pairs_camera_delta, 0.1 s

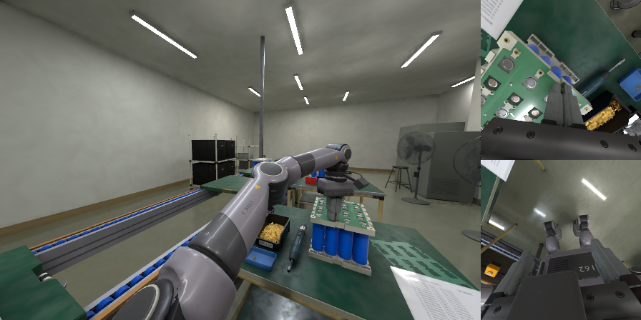R 263 47 16, 0 99 11, 30 10 -95, 94. L 311 186 539, -1 99 11, -100 0 -6, 5. Camera 407, 0 -99 -11

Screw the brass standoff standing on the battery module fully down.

R: position x=+0 y=+0 z=+0 | L: position x=-1 y=+0 z=+0 grip=+11
